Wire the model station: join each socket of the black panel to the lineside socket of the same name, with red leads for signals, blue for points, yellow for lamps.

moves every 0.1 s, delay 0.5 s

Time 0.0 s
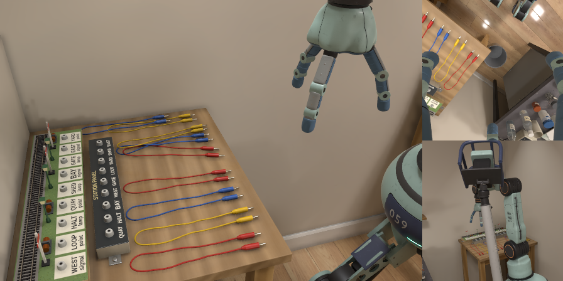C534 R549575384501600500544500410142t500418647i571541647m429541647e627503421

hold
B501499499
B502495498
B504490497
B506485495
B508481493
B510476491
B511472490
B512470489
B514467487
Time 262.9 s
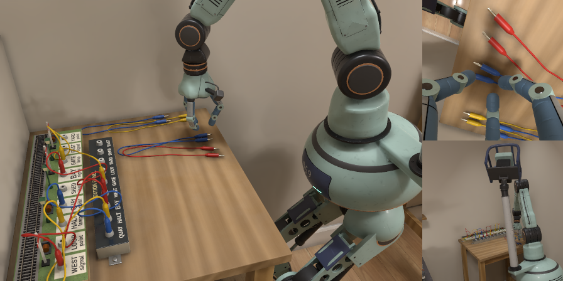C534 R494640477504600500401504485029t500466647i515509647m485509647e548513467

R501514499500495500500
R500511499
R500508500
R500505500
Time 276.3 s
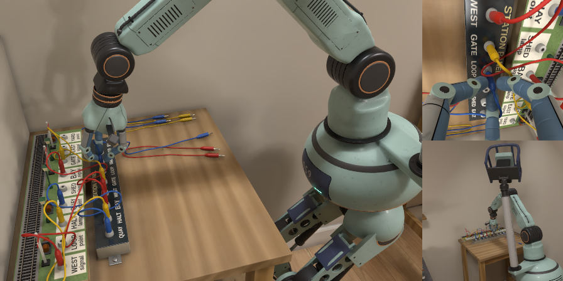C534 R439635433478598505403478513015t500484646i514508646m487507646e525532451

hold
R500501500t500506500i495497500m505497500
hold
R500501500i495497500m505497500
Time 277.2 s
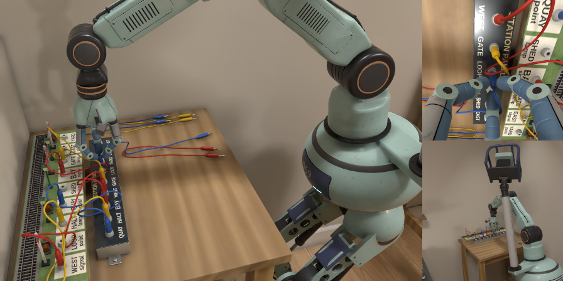C534 R439634433495600500401495514010t500488647i512507647m488507647e520538452

R500511500t500514492i482489487m519489487
R501512500i482490489m518490488
R501513500t500512493i483490489
R500512500t500513493i482490489m518490488
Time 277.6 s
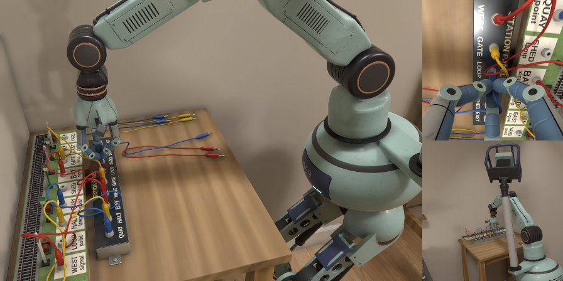C534 R439635433495600500401495514001t500492645i508505646m493504646e519538451

R500513500t500515492i480488487m520489486
Rt500517490i478487484m523487484
Rt500518490i477486483m524487483
hold
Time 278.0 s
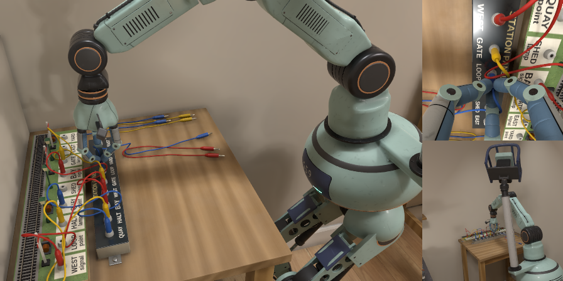C534 R439637433495600500401495514002t500491646i509505646m492504646e519539451

R500512500
R500507500t500512493i483490489m517490488
R500501500t500501498i495497496m505498496
R500494500t500494501i504502501m495503501
R500487500t500493501i505503501m494504501
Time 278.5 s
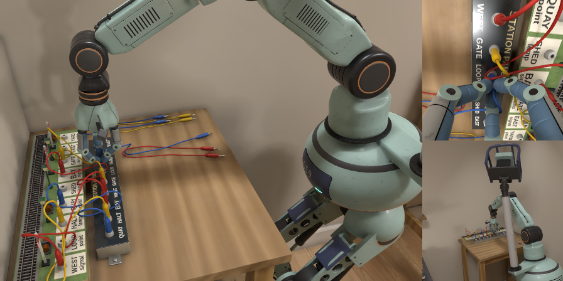C534 R439637433494600500401494514002t500492645i509505646m492504646e519539451

R501488500t500493501i505503501m493504501
Rt500497501i503502501m496503501
Rm499501500
Rt500501500
hold
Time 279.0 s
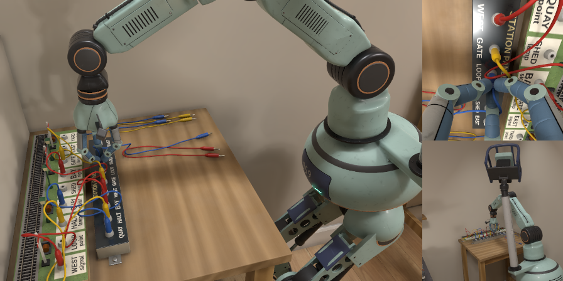C534 R439636433495600501401495514004t500490645i509505645m492504645e519539451

Rt500482500i501501500m499501500
hold
hold
hold
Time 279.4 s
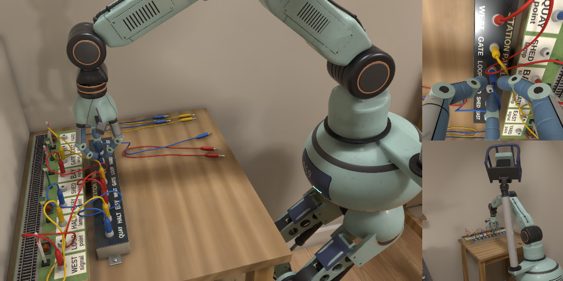C534 R439634433495600501401495514016t500484647i514508647m486508646e520537452

hold
hold
hold
hold
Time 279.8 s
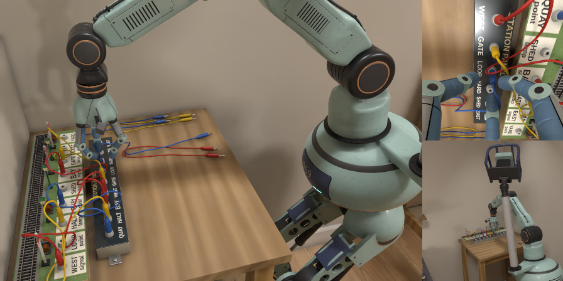C534 R439633433495600501401495514027t500469647i514509647m485508646e520537452

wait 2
R500486501
R503473503
R519475509500499499500
R536487514500498499500
R545497517500498498500
R546505518500497498500
R544510518500497498500
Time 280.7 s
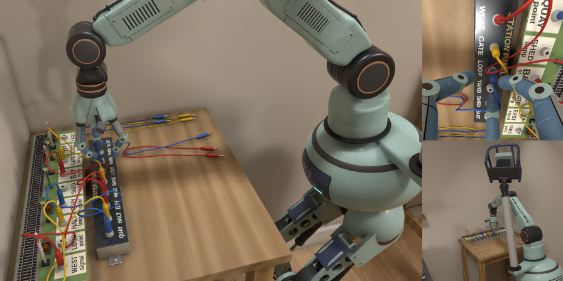C534 R439631433495600501401495514029t500466647i515509647m485509646e520537452

R543512517500497497500
R545514517500497497500
R544515518500497497500
R544515518500497497500
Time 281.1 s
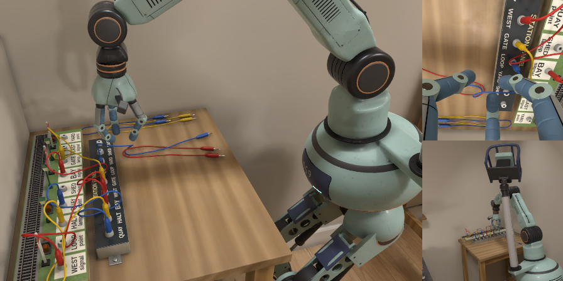C534 R452625438496600500401496511030t500466647i515509647m485509646e531525455

R542515517500497497500
R541515517500497497500
R539513516500497498500
R532511513500497498500
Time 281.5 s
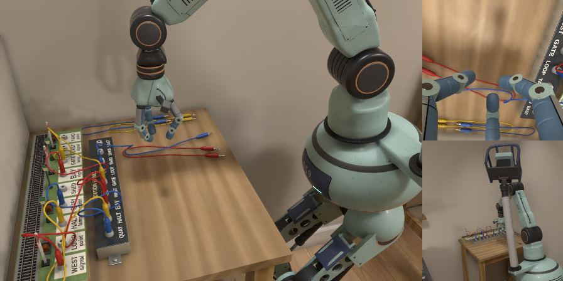C534 R472630446499600500400499507030t500466647i515509647m485509646e542517459

R523508510
R513505505
hold
hold
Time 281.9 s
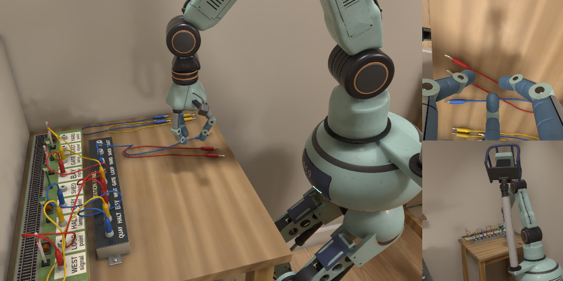C534 R489636453502600499400502503030t500466647i515509647m485509646e550512461

hold
R500509500500502500500
R501518501500504500500
R501520501500504500500
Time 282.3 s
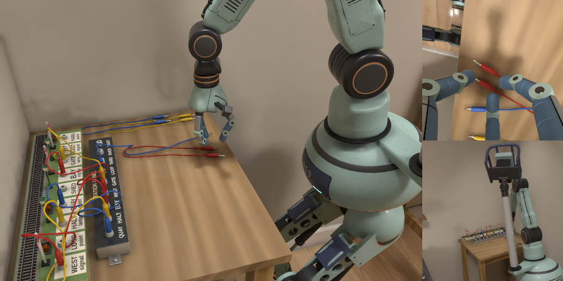C534 R502640459504600499400504499030t500466647i515509647m485509646e554510463

R501517500500503500500
R501514500
R500511500
R500509500
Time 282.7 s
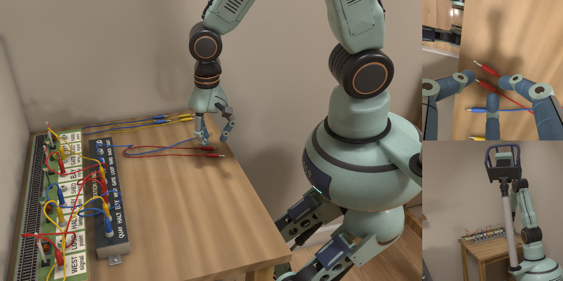C534 R502641459504600499400504500030t500466647i515509647m485509646e553511462

R500506500
R500504500
hold
R500501500
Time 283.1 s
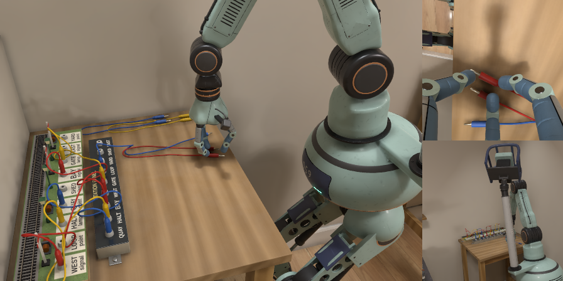C534 R502649459505600499400505505030t500466647i515509647m485509646e547514462

hold
Rt500501500
Ri501499500
hold
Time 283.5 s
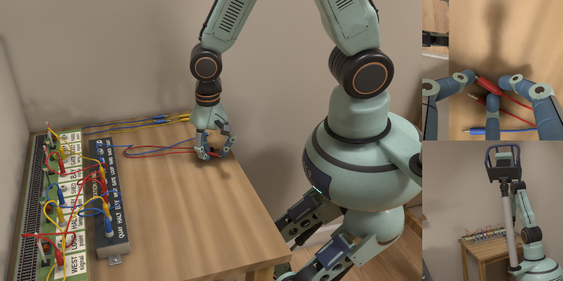C534 R502652459504600499400505505030t500466647i515509647m485509646e544515462

Rt500500499i499498500m501499500
Rt500499499i499499500
Rt500498500i498500500
Rm501499500
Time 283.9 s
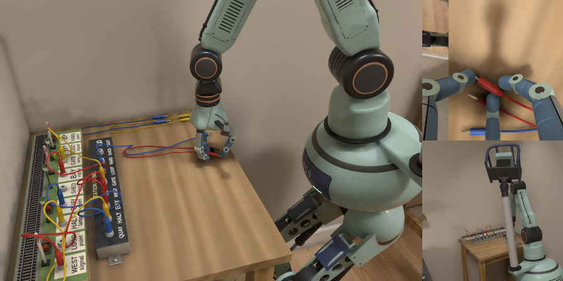C534 R502652459505600499400505505029t500466647i515509647m485509646e544515462

Rt500499501i498501500
Rt500500501i498501500m501499500
Rt500501501
Ri499500500m501500500
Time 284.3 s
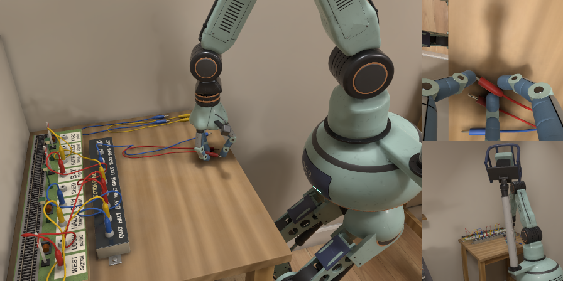C534 R502652459504600499400504505028t500467646i514507647m486508646e544515462

Ri499499500m502500500
Ri500498500
Rt500500499i500497500
Rt500499499m501499500
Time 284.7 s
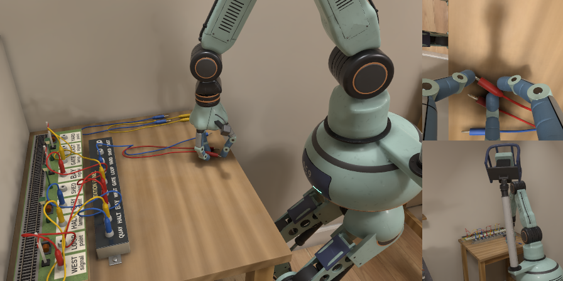C534 R502652459504600499400504505027t500466647i513508647m487507646e544515462

Rt500498499
R500501500500500496500t500499500
R499500500499500488500t500501500i499500500
R498499500499500483500
R497500500499500481500i500501500
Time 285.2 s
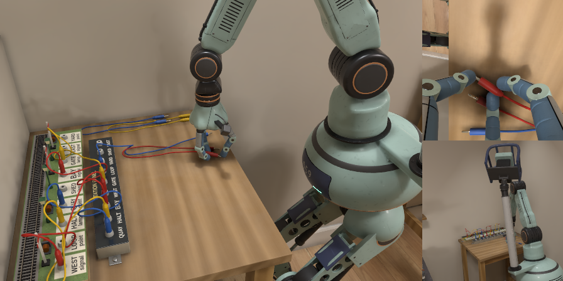C534 R502652459505600499400505505026t500466647i513508647m487508647e544515462

R498500500499500480500
R498501501499500480500
R497501501499500480500i499500500
R498501500499500480500
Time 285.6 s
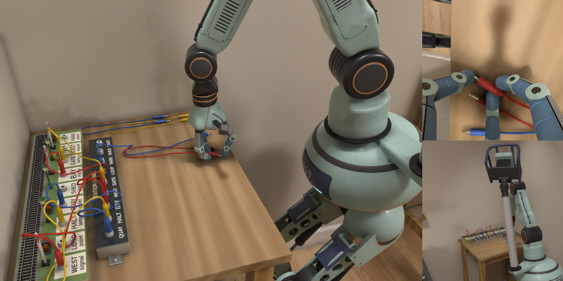C534 R502652459512599499401512505026t500465646i513506647m488507647e541517462

R498501500498500480500
R498502500498500480500
R499502501499500484500
R500502501500500492500i500499500
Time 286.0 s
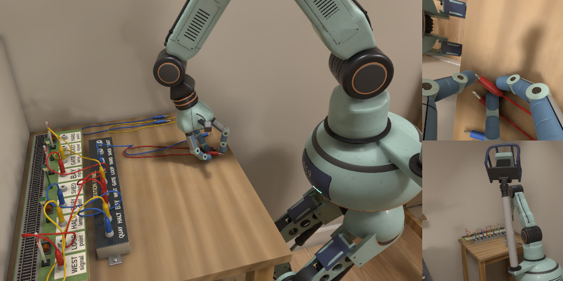C534 R502652459537593498407537505025t500466646i513507647m488507647e530525462

hold
hold
hold
hold
